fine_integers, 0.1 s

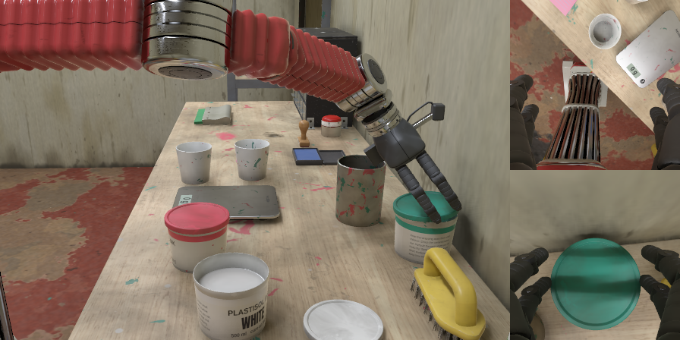R 610 -689 110, 39 -46 -80, -77 -64 0, 98, tips 18 -57 146, 18 57 146, -18 59 146, -18 -59 146. L 497 -87 317, 0 0 -100, 0 -100 0, 126, tips 18 74 147, 18 -74 147, -18 -74 147, -18 74 147. Camera -166 -1009 436, 68 65 -34, 69 -73 0
60966,-68938,10993,24929,-11604,8327,9846,1842,-5715,14638,1842,5731,14646,-1842,5943,14630,-1842,-5946,14635,49727,-8723,31720,-31416,2,25,12610,1842,7401,14657,1842,-7408,14653,-1842,-7408,14653,-1842,7409,14653

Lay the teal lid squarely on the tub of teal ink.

61183,-69226,10827,24990,-11627,8211,9879,1842,-5714,14613,1842,5762,14642,-1842,3543,14630,-1842,-3446,14735,49701,-8711,31729,-31416,1,11,12610,1842,7401,14657,1842,-7408,14653,-1842,-7408,14653,-1842,7409,14653
